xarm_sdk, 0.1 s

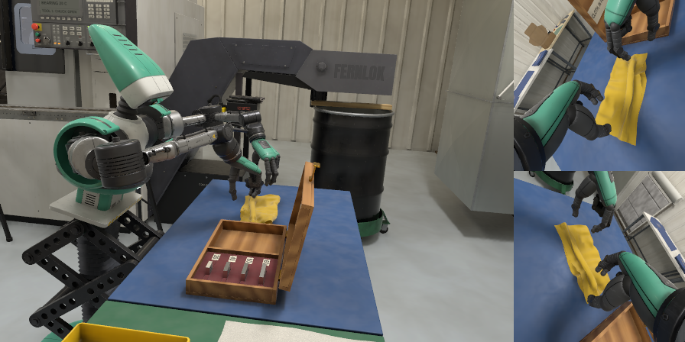R 484 -58 932, 0 -1 -100, 73 68 -1, 50, tips 15 14 124, 24 80 126, 7 79 125, -10 40 66, -21 40 60. L 520 116 932, 0 0 -100, -72 69 0, 51, tips 15 -14 124, 24 -80 125, 6 -80 125, -10 -40 66, -21 -39 60. Base. Camera 668 -1249 1344, -12 96 -27, 99 14 5
right.set_servo_cartesian([483.7, -57.9, 931.9, -179.6, 0.1, 133.1])
right.set_gripper_position(445)
right.move_thumb(15.1, 14.2, 124.5)
right.move_index(23.7, 79.7, 125.5)
right.move_middle(6.6, 79.2, 125.5)
right.move_ring(-10.1, 40.2, 66.2)
right.move_little(-21.5, 39.5, 59.7)
left.set_servo_cartesian([519.9, 116.0, 931.9, -180.0, 0.2, -134.0])
left.set_gripper_position(449)
left.move_thumb(15.2, -14.0, 124.4)
left.move_index(23.6, -79.6, 125.0)
left.move_middle(6.1, -79.8, 125.0)
left.move_ring(-10.1, -40.1, 66.4)
left.move_little(-21.1, -39.3, 59.6)
base.move(0.0, 0.0, 0.0)

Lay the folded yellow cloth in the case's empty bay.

right.set_servo_cartesian([480.4, -51.0, 933.5, -179.6, 0.1, 142.6])
right.set_gripper_position(444)
right.move_thumb(15.1, 14.4, 124.5)
right.move_index(23.2, 79.6, 124.9)
right.move_middle(6.7, 79.3, 125.5)
right.move_ring(-10.2, 40.2, 65.7)
right.move_little(-21.3, 39.5, 59.8)
left.set_servo_cartesian([527.9, 109.2, 933.5, -180.0, 0.2, -143.0])
left.move_thumb(15.4, -13.2, 124.4)
left.move_index(23.5, -79.8, 125.7)
left.move_middle(6.0, -80.4, 124.8)
left.move_ring(-10.2, -40.3, 65.7)
left.move_little(-20.8, -39.3, 59.8)
base.move(0.0, 0.1, 0.0)
